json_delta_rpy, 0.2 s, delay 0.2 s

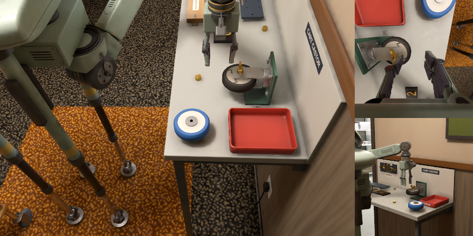R 607 -5 1009, 1 -3 -100, -100 4 -1, 52. Camera 579 -626 1549, -11 60 -79, 99 7 -8

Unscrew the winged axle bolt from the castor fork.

{"arm": {"position": {"x": 18.9, "y": -0.4, "z": 1.2}, "rotation": {"roll": 0.7, "pitch": 0.3, "yaw": 3.6}, "grip": 0.25}}
